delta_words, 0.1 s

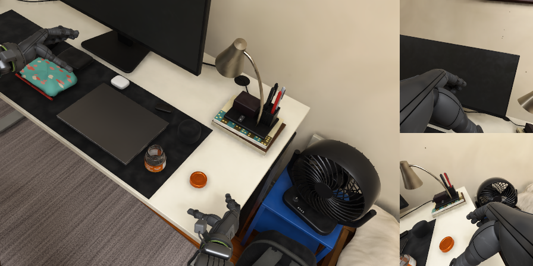R 100 704 364, -41 49 77, 90 7 43, 81, tips 13 -10 103, 18 89 104, 3 90 105, -11 90 102, -24 88 86. L -260 541 678, 88 44 19, 1 38 -92, 81, tips 13 10 103, 18 -89 104, 3 -89 105, -11 -90 102, -24 -88 86. Camera 824, 8 77 63, 99 -11 0

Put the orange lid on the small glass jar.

R left 6 down 22 away 1 tipaway 1 ccw 1 tipright 4 L right 0 tipaway 0
